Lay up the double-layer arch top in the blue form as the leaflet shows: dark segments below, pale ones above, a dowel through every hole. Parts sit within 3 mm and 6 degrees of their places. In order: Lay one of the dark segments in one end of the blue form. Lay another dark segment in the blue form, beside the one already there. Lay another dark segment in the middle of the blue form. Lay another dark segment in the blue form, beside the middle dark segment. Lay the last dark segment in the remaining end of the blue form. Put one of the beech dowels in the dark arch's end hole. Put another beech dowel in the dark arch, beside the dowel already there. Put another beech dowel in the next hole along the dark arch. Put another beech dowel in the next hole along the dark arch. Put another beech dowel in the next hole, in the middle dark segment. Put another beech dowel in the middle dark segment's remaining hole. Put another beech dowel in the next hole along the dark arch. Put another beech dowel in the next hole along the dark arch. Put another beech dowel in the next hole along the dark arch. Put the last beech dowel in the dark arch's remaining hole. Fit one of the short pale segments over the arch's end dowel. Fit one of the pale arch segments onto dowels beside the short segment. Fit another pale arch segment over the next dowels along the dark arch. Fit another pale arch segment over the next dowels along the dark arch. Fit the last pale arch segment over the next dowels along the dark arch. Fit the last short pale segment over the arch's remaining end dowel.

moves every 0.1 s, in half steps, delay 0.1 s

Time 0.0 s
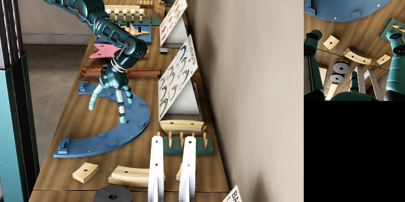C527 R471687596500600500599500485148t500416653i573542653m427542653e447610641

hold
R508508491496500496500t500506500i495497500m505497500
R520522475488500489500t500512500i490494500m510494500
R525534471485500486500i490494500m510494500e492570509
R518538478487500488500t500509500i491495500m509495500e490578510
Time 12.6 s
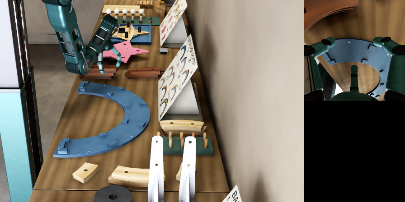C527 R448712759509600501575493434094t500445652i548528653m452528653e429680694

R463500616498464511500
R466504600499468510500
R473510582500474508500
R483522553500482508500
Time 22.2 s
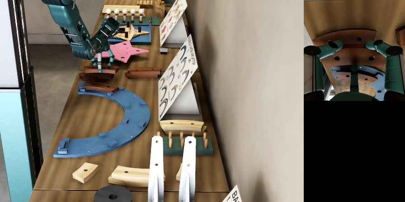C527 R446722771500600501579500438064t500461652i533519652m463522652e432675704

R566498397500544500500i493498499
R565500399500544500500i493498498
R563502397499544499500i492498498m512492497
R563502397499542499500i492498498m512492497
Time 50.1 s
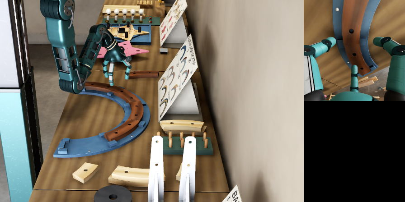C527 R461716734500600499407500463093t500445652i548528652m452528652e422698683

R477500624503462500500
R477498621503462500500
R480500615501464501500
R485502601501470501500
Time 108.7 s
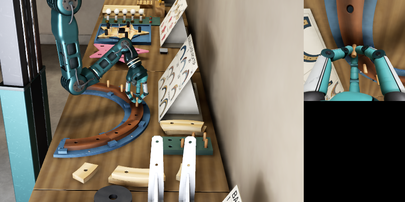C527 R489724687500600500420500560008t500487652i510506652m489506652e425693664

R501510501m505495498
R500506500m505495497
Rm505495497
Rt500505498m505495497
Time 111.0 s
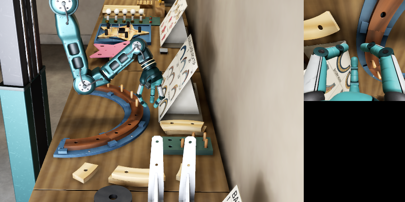C527 R507714655500600501424499565032t500476652i521512653m479512652e440691662

R563500392499506499500
R563500392499506499500
R563500392499506499500
R560500395499506499500
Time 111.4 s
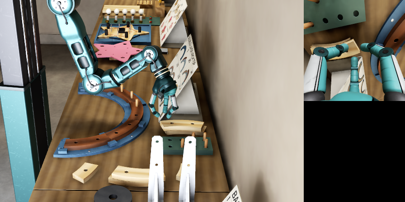C527 R520714632499600501427499568032t500476652i521512653m479512652e452687654

R558500400499506499500
R551504413
R544510426499504499500
R531520449
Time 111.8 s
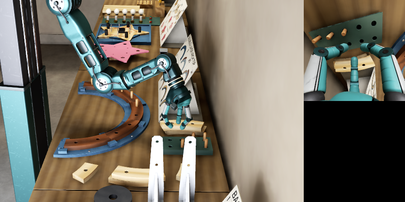C527 R531714613499600501429499570032t500476652i521512653m479512652e462681645

R518528475
R505526494
hold
hold
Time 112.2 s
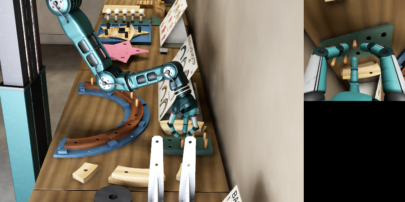C527 R534719607500600500430500571032t500476652i521512653m479512652e463680644

hold
R501516501499502499500t500501500i499499500m501500500
R501530501t500505500i495497500m504498500
R500536503
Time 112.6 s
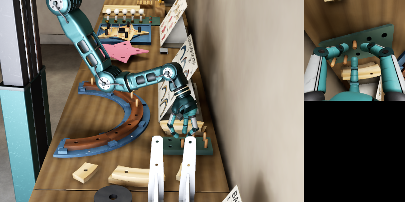C527 R534721607500600500430500572031t500476652i521512653m479512652e462681645

R500528500t500505500i495497500m504498500
R500522500t500505500i495497500m504498500
R500514500t500504500i495497500m504498500
Rt500505500i495497500m504498500
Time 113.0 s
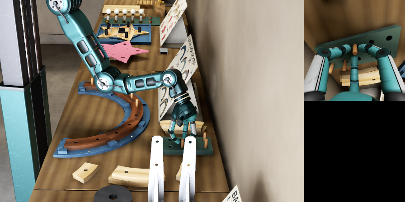C527 R534726607500600500430501572019t500483652i515509653m484509652e462681645

R500502500t500505500i495497500m504497500
R500500500i495497500m504497500
Rt500505500i495497500m505497500
Rt500501499i497498498m502499498
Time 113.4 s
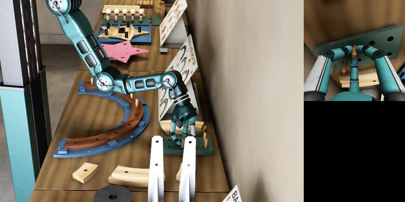C527 R534727607500600499430501572010t500487653i510506654m487507653e461681645

Rt500504497i493496495m506496496
R500498500t500505496i492495494m507496495
R500476500t500505497
R497452503t500505498i494496496
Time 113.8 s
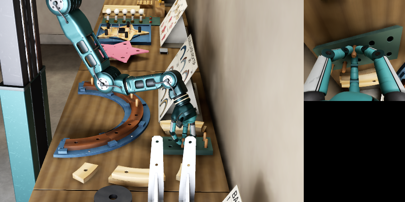C527 R534725608500600500430500572008t500488652i509505652m488507652e462681645

R484436523
R463438548500498500500m506496497
R440460576501494501500
R424482596501494501500
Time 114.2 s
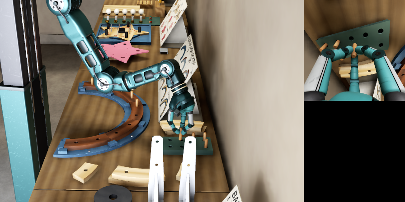C527 R527714616501600499429501571008t500488652i509505652m488507652e458684649

R417498606501494501500
R414500606500494503500
R414502606
R417502606501496501500
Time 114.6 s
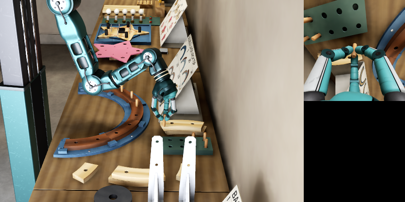C527 R510713638501600499427501568008t500488652i509505652m488507652e442691659

R419502605501494501500
R420502600501494501500
R429506587501496501500
R441510571503496503500
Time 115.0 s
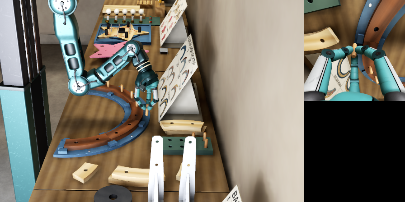C527 R496713656501600499424502565008t500488652i509505652m488507652e426693662

R461520548
R480528528
R493524510
hold
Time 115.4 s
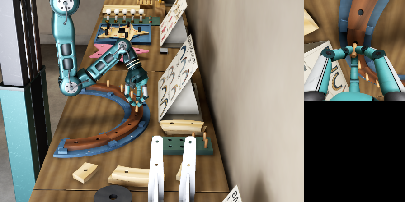C527 R489718665500600500423500564008t500488652i509505652m488507652e420693661

hold
hold
R500500503
R500504503500498500500
R500508503
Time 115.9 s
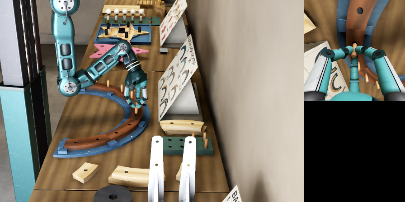C527 R489718665500600500423500564008t500488652i509505652m488507652e420693661

R501510501
R501512501
R500512500
R499512499
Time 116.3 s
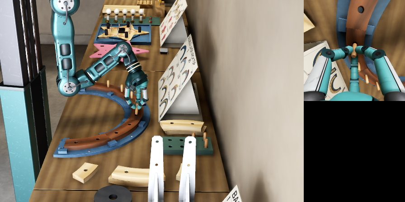C527 R489720666500600500423500564008t500488652i509505652m488507652e419693661

R500512500
R500512500
R500512500
R500512500
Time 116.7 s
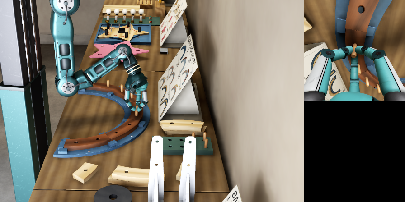C527 R489723666500600500423500564008t500488652i509505652m488507652e418693661

R500512500
R500510500
R500508500
hold
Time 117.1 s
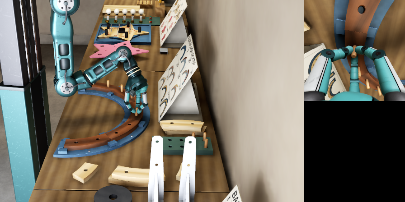C527 R489725665500600500423500564008t500488652i509505652m488507652e417693660

hold
Ri494496497m506495497
Ri495496497m505496497
Rt500502499i498498499m502498499
R500502500t500499500i501500500m499500500
hold
Rt500498500i501501500m498501500
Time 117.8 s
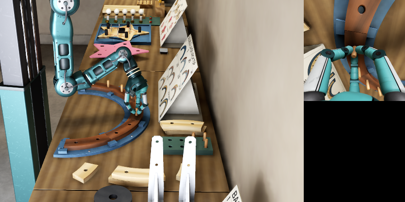C527 R489725665500600500423500564010t500487652i511506652m487507652e417693660

R500498500t500498500i502501500m498501500
R500492500t500496500i504502500m496502500
R500476500t500491500i510506500m492505500
R501456499t500491500i509505500m494504500
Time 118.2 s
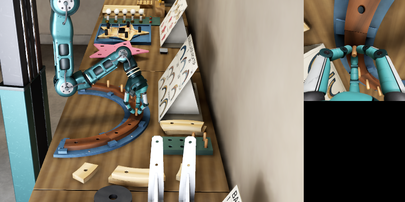C527 R489723665500600500423500564019t500482652i514508652m484509652e417693661

R519448485500502500500
R544450467
R572466444499504501500
R591486426499506501500
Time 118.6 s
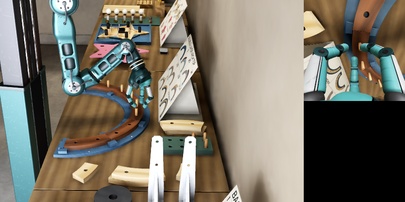C527 R497714659500600500424500565031t500476652i521512652m480512652e429693663

R603496416
R603500416499504499500
R603500416499506499500
R601500416499506499500
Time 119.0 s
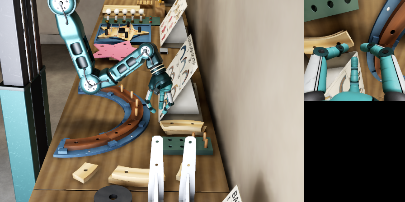C527 R518714642499600500426499568031t500476652i521512652m479512652e449689659

R601498419500506497500
R599500420500506497500
R590504428
R576510440499504499500
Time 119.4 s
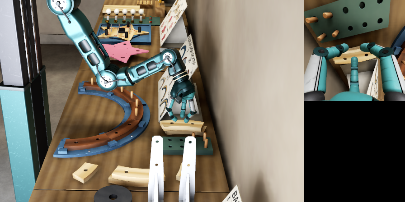C527 R538714625499600501429499570031t500476652i521512652m479512652e466680651

R552520459
R528530479
R510528495
R503514500
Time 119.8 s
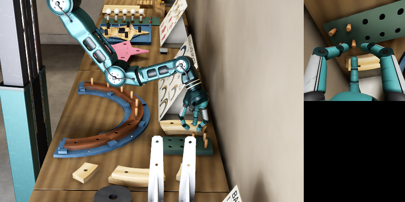C527 R545718619499600500430499571031t500476652i521512652m479512652e471676648

hold
hold
R501516501500502497500i499500500
R500532503t500504500i496498500m504498500
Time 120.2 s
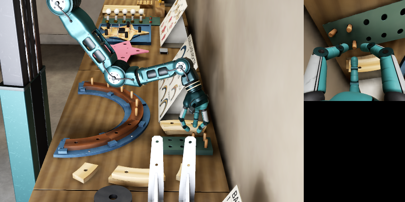C527 R545721619500600500430500572031t500476652i521512652m479512652e471676648

R500536503
R501530501i496498500m504498500
R500520500t500504500i496497500m504498500
R500516500t500504500i496498500m504498500
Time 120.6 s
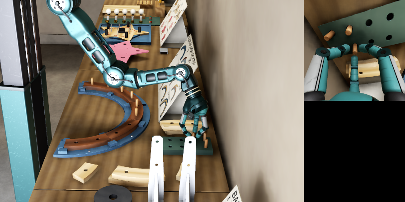C527 R545727620501600500430500572021t500481652i516509653m484509652e469677649

Ri496497500m504498500
R500502500t500504500i495497500m504498500
Rt500504500m504498500
Rt500504500i495497500m504498500
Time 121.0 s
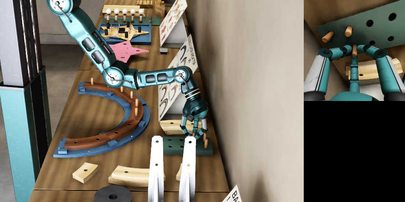C527 R545727620501600500430501572012t500485652i512507653m488507652e469677649

Rt500504501i495497500m504497500
Rt500501500i498499499m502499499
R500496500t500504498i494497496m506497496
R500478500t500505496i493496494m507496495
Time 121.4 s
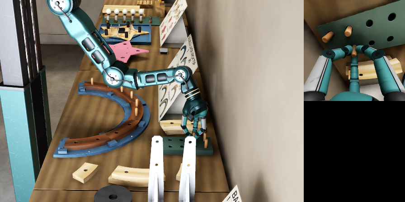C527 R545727620501600500431500572009t500486653i510506653m489506653e469677649

R496456502t500505497i493496496
R478440509500502500500
R452438519500506500500
R420456532500508500500
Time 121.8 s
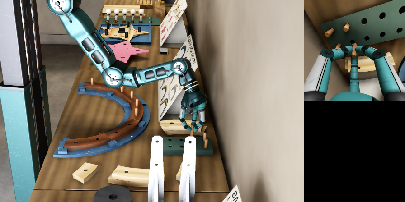C527 R541716621501600500432501573008t500487652i510506652m490506652e467679650

R395480542499510501500
R380496549500512503500
R380500549501512501500
R380502549501510501500
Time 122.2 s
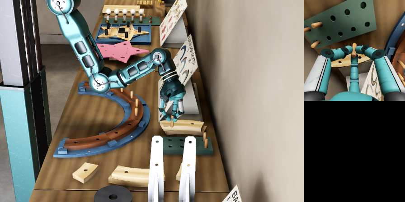C527 R515713632502600499438502579008t500487652i510506652m490506652e450688656

R381502548502510504500
R383502546502510504500
R388504543500510503500
R401506539501510501500
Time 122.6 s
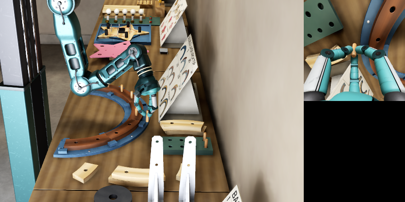C527 R495713640501600499443501582008t500487652i510506652m490506652e429693661

R420510532501508501500
R448520520
R472528512500502503500
R490522505
